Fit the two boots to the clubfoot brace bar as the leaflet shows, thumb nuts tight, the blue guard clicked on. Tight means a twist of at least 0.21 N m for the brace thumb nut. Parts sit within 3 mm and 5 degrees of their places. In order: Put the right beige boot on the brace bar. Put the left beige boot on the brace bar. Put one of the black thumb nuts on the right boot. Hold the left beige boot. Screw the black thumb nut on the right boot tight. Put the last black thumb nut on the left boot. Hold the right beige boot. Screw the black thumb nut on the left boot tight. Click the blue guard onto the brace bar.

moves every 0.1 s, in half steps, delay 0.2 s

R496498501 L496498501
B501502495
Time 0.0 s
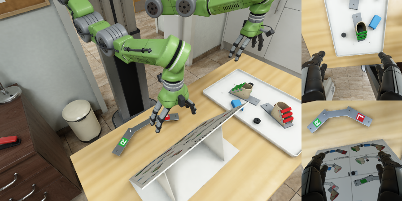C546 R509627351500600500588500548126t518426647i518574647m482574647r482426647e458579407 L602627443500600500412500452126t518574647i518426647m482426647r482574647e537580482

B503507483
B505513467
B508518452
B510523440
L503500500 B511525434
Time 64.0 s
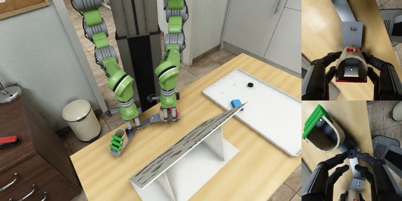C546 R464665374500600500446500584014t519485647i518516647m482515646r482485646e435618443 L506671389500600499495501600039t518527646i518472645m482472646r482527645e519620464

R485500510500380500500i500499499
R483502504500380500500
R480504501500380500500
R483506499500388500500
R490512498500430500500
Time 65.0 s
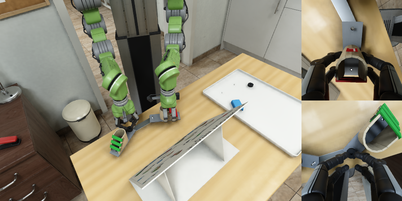C546 R460666376501600499400500492013t519486646i518515646m482515646r482485646e433614447 L506671389500600499494501600039t518527646i518472645m482472646r482527645e519620464

R516508494502622499500i500500501
R516508491502624499500
R514506488503624500500
R508504488503606500500t500499501
R502494499500522500500
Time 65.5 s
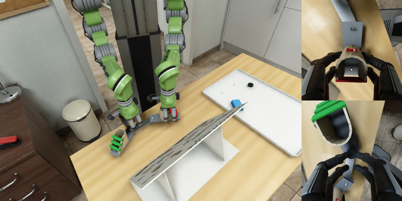C546 R464666373500600500450500586014t518485646i518515646m482515646r482485646e435618443 L506671389500600499494501600039t518527646i518472645m482472646r482527645e519621464

R495486512500434500500
R490486516500390500500
R486494515500380500500
R485500510502380499500
R483502504500380500500t500501499
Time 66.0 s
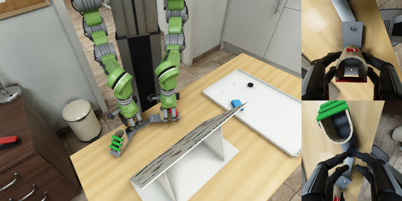C546 R463664375500600500415500553015t518484647i518515647m482515646r482485646e434615445 L506671389500600499495501600039t518527646i518472645m482472646r482527645e519621464

R481504503500380500500
R483506499500388500500
R490510498500430500500
R497516500500482500500
R507512505500546500500
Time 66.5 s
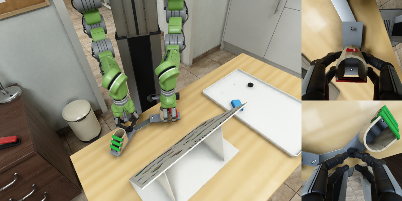C546 R459666375500600500408500460014t518485646i518515647m482515646r482485646e433612447 L506671389500600499495501600039t518527646i518472645m482472646r482527645e519621464

R515510505500594500500
R518508503502618499500t500500501
R518508500502622499500
R517510496503624500500t500499501
R515510493503622500500
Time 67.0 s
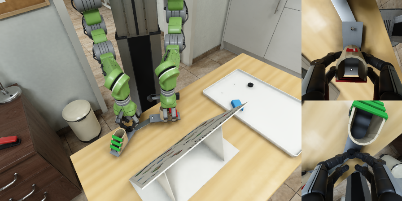C546 R462666375500600499407501536013t518486646i518515646m482515646r482485646e434616446 L506671389500600499495501600039t518527646i518472645m482472646r482527645e519621464

R512508489502622499500
R508504488502606499500t501498501
R502494499502524499500
R496486511502434499500
R490486516500390500500
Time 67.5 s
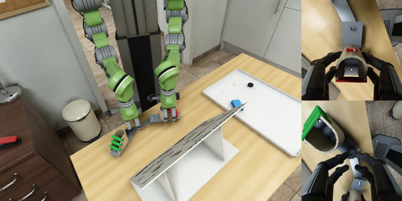C546 R465666373500600500462500593014t519485647i518515647m482515646r482485646e436618443 L506671389500600499495501600039t518527646i518472645m482472646r482527645e519621464

R486494515500380500500t500500499e490474516 Le500504500
R484500512500380500500
R481502506500380500500
R480504501500380500500
R483506499500388500500
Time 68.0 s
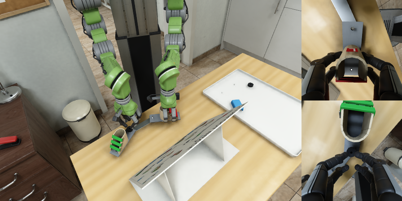C546 R461665376500600500401500511015t519484646i518515647m482515646r482485646e433613447 L506671389500600499495501600039t518527646i518472645m482472646r482527645e519621464

R490512498500430500500
R498516501500482500500
R507510502500546500500
R515510505500596500500t499501500
R520508504501618502500i500501500
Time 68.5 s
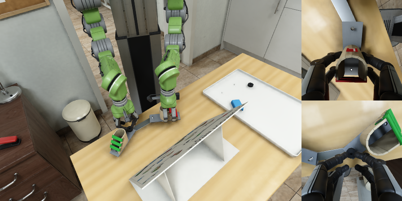C546 R459667375500600500404500472014t519484646i518514646m482515646r482485646e433612447 L506671389500600499495501600039t518527646i518472645m482472646r482527645e519621464

R518508500503622500500i500499500m500499500r500501500
R517508496502624499500t500504499i500492498m500493498r500507498
R515508493502624499500t501507497i500487495m500487495r500513495
R512506489502622499500t501508497i500485495m500487495r500513495
R509504486502614499500t500505498i500488496m500494497r500506497
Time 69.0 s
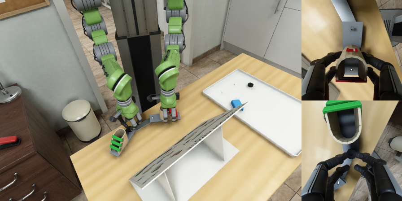C546 R464667374500600499432501573012t518487646i518515646m482509645r482491645e435617445 L506671389500600499495501600039t518527646i518472645m482472646r482527645e519621464

R505504490502572499500t500503499i500491497m500499500r500501500
R503504497500528500500t500502499i500493498m500502501r500498501
Rt500501500i500495499m500503502r500497502
Rt500500501i500496499m500504501r500496501
R500502503502492499500t500499500i500497499m500504501r500496501
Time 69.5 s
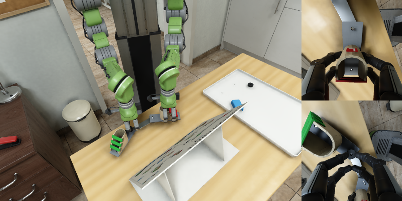C546 R465667372500600500479500598012t518486645i518515646m482508644r482492644e436619442 L506671389500600499495501600039t518527646i518472645m482472646r482527645e519621464

R498494507502452499500i500497500
R493486514500406500500t500499500i500498500m500503501r500497501
R490486516500384500500i500497499m500501500r500499500
R488494516500380500500t500499501i500502500m500503501r500497501
R485500510500380500500i500503501
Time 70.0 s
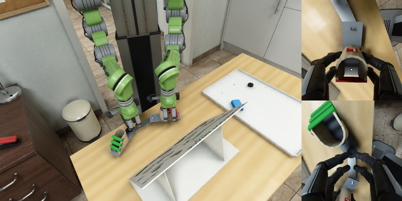C546 R464665374500600500429500570011t518485646i518512646m482512646r482488646e435616445 L506671389500600499495501600039t518527646i518472645m482472646r482527645e519621464

R481502506500380500500i500503501
R480504501500380500500
R483506499500390500500
R490512498500430500500
R498516501500482500500e500496500 Le500504500
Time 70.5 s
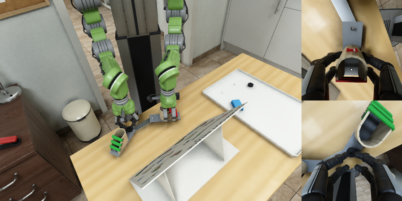C546 R459666375500600500405500469014t518485647i518515646m482514646r482486646e433612447 L506671389500600499495501600039t518527646i518472645m482472646r482527645e519621464

R508512503500546500500
R515510505500596500500
R518510503503618500500t500501500
R518510500503622500500
R517510496502624499500i500500501
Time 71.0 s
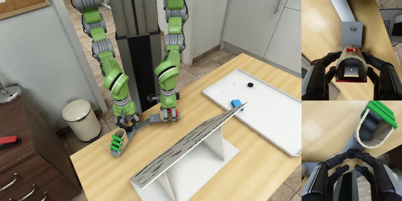C546 R461667375500600499401500514014t518485646i518515646m482514646r482486646e433613447 L506671389500600499494501600039t518527645i518472645m482472646r482527645e519621464

R515510493502622499500
R511508488502622499500i500500501
R508504488503608500500i500500502
R502496499503524500500
R494486511502434499500
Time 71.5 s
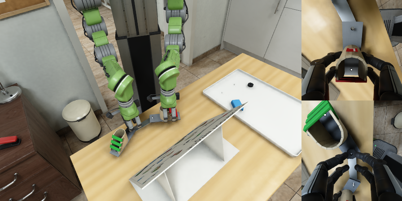C546 R465667373500600500466500594014t518485646i518515646m482514646r482486646e436617443 L506671389500600499494501600039t518527646i518472645m482472646r482527645e519621464

R490488516499390498500
R488494513500382500500i500500499
R485500510500380500500
R482500507500378500500t500499500
R481504503500380500500
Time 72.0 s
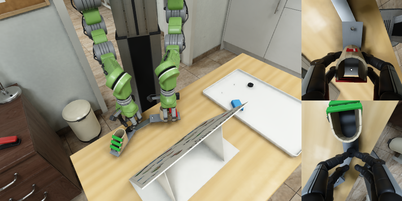C546 R462665375500600500406500533013t518486646i518515647m482514646r482486646e434613446 L506671389500600499495501600039t518527646i518472645m482472646r482527645e519621464

R482506497500388500500
R490512498500430500500
R498516501500482500500
R507512505500546500500
R515510505500596500500
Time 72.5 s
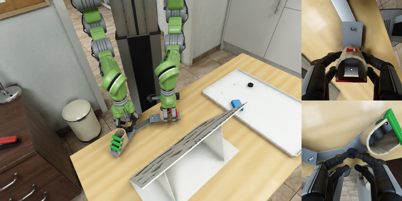C546 R459667375500600500408500460014t518485646i518515646m482514646r482486646e432611447 L506671389500600499495501600039t518527646i518472645m482472646r482527645e519621464

R518508503503618500500t501501500
R519508497503622500500
R517510496502624499500
R515510493500622500500i500500501
R511508488503622500500t500500501i500500502
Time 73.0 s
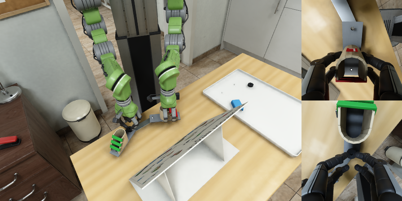C546 R463667375500600499417501556014t519485646i518515646m482514646r482486646e434616446 L506671389500600499494501600039t518527646i518472645m482472646r482527645e519621464

R508504488502608499500e508506482 Le501504502
R502496499502524499500
R494488511502434499500
R489488515500390500500
R486492515500380500500i500499499
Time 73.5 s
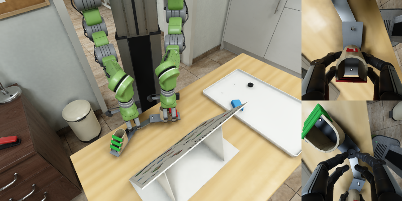C546 R464666373500600500446500584014t518485647i518516648m482514646r482486646e435616444 L506671389500600499495501600039t518527646i518472645m482472646r482527645e519621464

R485498510500380500500
R484502506500380500500
R481504503500380500500
R482506500500388500500
R490512498500430500500
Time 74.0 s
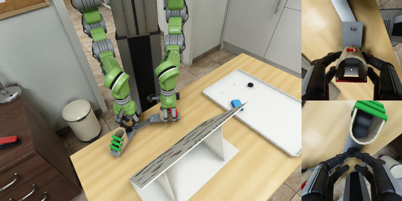C546 R460665376500600500401500488013t518485647i518514647m482514646r482486646e433611447 L506671389500600499495501600039t518527646i518472645m482472646r482527645e519621464

R497516500500482500500
R508512503500546500500
R515512505500596500500
R518510503503618500500t500499499
R517510498503622500500i500501501
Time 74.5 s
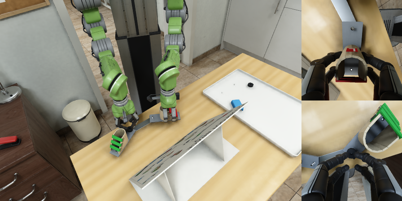C546 R460667376500600499400500492013t518486647i518515646m482514646r482486646e433612448 L506671389500600499494501600039t518527645i518472645m482472646r482527645e519621464

R516510494503622500500
R516510491502622499500 Le500494503
R514508488502622499500t501500501
R509504489502606499500
R502496499502524499500i500501502
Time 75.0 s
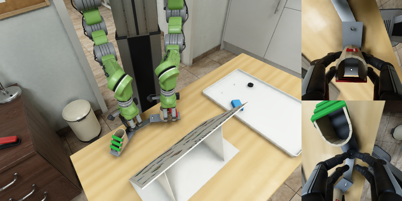C546 R464667373500600499449501586014t518485646i518515646m482514646r482486646e435617444 L506671389500600499494501600039t518527645i518472645m482472646r482527645e519620464

R496486511502434499500
R490486516500390500500
R486494515500380500500i500499499
R484500509500380500500
R481502506500380500500
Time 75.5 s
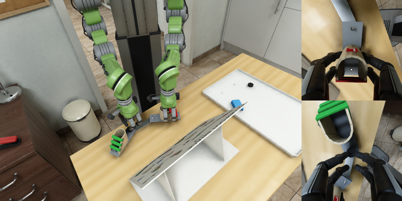C546 R463665375500600500415500553015t519485647i518516648m482514646r482486646e434614446 L506671389500600499494501600039t518527646i518472645m482472646r482527645e519620464

R481504503500380500500
R483506499500388500500
R490510498500430500500
R498516501500482500500
R508512503500546500500
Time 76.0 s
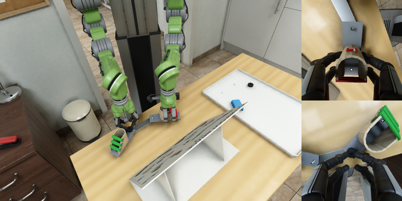C546 R459667375500600500408500460014t519485647i518515647m482514646r482486646e432611447 L506671389500600499494501600039t518527646i518472645m482472646r482527645e519620464

R515510505500596500500t499500500
R518510503502618499500
R517510498503622500500i500500501
R517510496503622500500e509508486 Le501504502
R515510493503624500500
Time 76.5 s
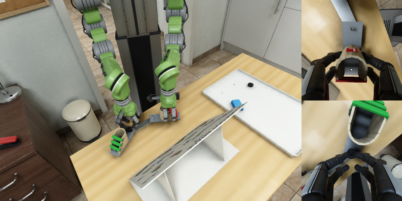C546 R462667375500600499407501536014t518485646i518515646m482514646r482486646e434615446 L506671389500600499494501600039t518527646i518472645m482472646r482527645e519620464

R512508489502622499500t501500500
R508506488502614499500
R503506492502572499500i500500501
R500506497500530500500t501500501i500500502
Ri500500502
